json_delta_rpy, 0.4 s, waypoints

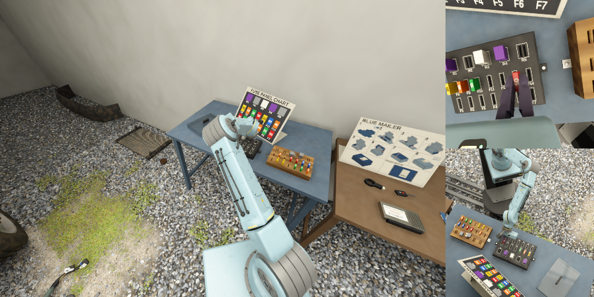R 712 -173 108, 42 -38 -82, -66 -75 0, 7. Base. Head -12 43. Camera 21 168 713, 72 -15 -68, -20 -98 0

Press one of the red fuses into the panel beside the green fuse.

{"arm": {"position": {"x": 51.5, "y": 57.0, "z": -12.8}, "rotation": {"roll": 0.0, "pitch": -0.6, "yaw": 0.0}, "grip": 0.00}, "base": {"forward": -0.4, "left": -0.4, "turn_left": 0.0}, "head": {"pan": 0.2, "tilt": 0.0}}
